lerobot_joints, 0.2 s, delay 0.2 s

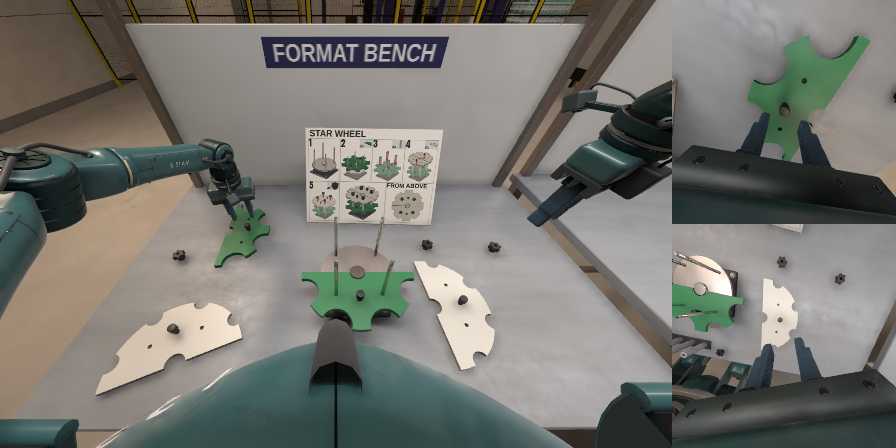R joints 117 78 -95 119 -76 99 18, 371 -332 306, 11 6 -99, 42 -91 -1, 30. L joints 90 30 -115 54 -77 67 -144, 615 285 79, 7 1 -100, -23 97 -1, 40. Torso joints 413. Base. Head 0 45. Camera 111 0 543, 71 0 -71, 0 -100 0
{"right_j1.pos": 117.2, "right_j2.pos": 77.9, "right_j3.pos": -94.9, "right_j4.pos": 119.5, "right_j5.pos": -76.1, "right_j6.pos": 98.8, "right_j7.pos": 18.3, "right_grip.pos": 27, "left_j1.pos": 90.4, "left_j2.pos": 29.9, "left_j3.pos": -114.7, "left_j4.pos": 53.9, "left_j5.pos": -77.0, "left_j6.pos": 66.9, "left_j7.pos": -144.3, "left_grip.pos": 37, "t1.pos": 412.5, "forward.pos": 0.0, "left.pos": 0.0, "turn_left.pos": 0.0, "pan.pos": 0.0, "tilt.pos": 45.0}

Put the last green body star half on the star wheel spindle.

{"right_j1.pos": 117.2, "right_j2.pos": 77.9, "right_j3.pos": -94.9, "right_j4.pos": 119.4, "right_j5.pos": -76.1, "right_j6.pos": 98.8, "right_j7.pos": 18.3, "right_grip.pos": 28, "left_j1.pos": 88.7, "left_j2.pos": 29.3, "left_j3.pos": -114.8, "left_j4.pos": 53.0, "left_j5.pos": -77.4, "left_j6.pos": 65.5, "left_j7.pos": -144.2, "left_grip.pos": 37, "t1.pos": 412.5, "forward.pos": 0.0, "left.pos": 0.0, "turn_left.pos": 0.0, "pan.pos": 0.0, "tilt.pos": 44.8}
